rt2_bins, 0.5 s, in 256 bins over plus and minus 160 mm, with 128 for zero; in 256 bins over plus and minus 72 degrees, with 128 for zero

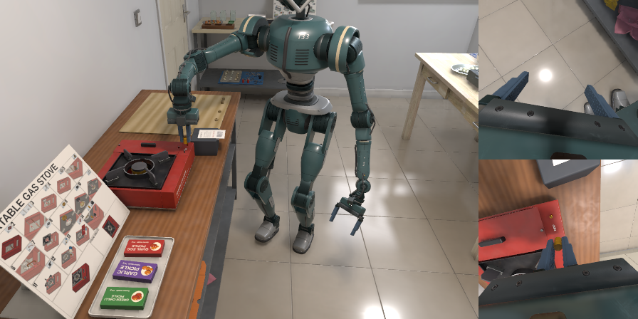R 603 -192 941, 0 -1 -100, -46 89 -1, 15. L 224 370 467, 51 -17 -85, -35 -94 -2, 110. Base. Camera 1533 644 1618, -72 -45 -53, -53 85 -1

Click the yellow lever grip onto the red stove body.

0 128 128 128 128 128 128 255 128 128 128 128 128 128 0 152 140 128
